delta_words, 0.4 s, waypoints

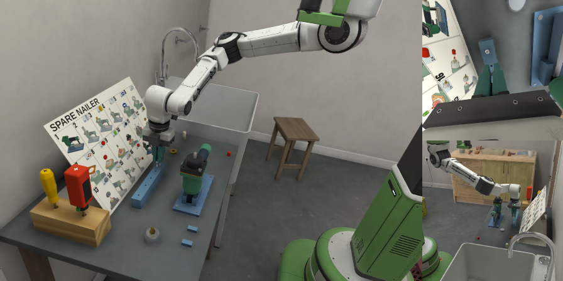R -122 564 770, -1 100 0, 97 1 -26, 8. Base. Camera 657, 6 52 85, 99 -11 0

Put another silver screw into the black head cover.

R right 107 up 82 near 4 cw 13 tipright 1 close 8 B500500500
